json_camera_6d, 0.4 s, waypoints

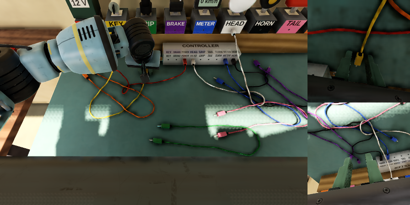R 410 -84 347, 0 20 98, -100 0 0, 27. L -31 -127 581, 4 20 98, -99 -10 6, 27. Base. Head 0 60. Camera 460, 0 -50 -87
{"right": {"position": [0.410, -0.084, 0.347], "rotation": [-0.001, 0.980, -0.201, -1.000, -0.001, -0.003], "gripper": 0.027}, "left": {"position": [-0.031, -0.127, 0.581], "rotation": [-0.107, 0.974, -0.198, -0.993, -0.097, 0.063], "gripper": 0.027}, "base": [0.000, 0.000, 0.000], "head": [0.002, 1.051]}

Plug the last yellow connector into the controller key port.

{"right": {"position": [0.410, -0.084, 0.347], "rotation": [-0.001, 0.980, -0.201, -1.000, -0.001, -0.003], "gripper": 0.027}, "left": {"position": [-0.031, -0.124, 0.586], "rotation": [-0.108, 0.974, -0.198, -0.993, -0.097, 0.064], "gripper": 0.027}, "base": [0.000, 0.000, 0.000], "head": [0.003, 1.051]}
